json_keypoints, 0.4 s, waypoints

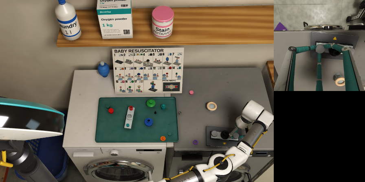R 476 -763 47, 0 1 -100, 49 87 1, 27, tips 0 -18 198, 20 12 199, -16 9 199. Base. Camera -200 -289 1564, 54 5 -84, 3 -100 -4
{"arm": {"points": [475.8, -763.6, 166.6, 464.0, -783.1, 46.4, 487.4, -741.9, 46.8], "thumb": [0.0, -18.4, 198.2], "index": [20.4, 12.0, 198.7], "middle": [-15.8, 8.9, 198.5]}, "base": [0.0, 0.0, 0.000]}

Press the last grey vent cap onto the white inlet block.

{"arm": {"points": [475.4, -763.2, 165.6, 462.9, -784.6, 45.4, 488.3, -739.8, 45.8], "thumb": [0.0, -21.4, 198.5], "index": [22.3, 13.6, 198.9], "middle": [-17.9, 10.4, 199.1]}, "base": [0.0, 0.1, 0.000]}
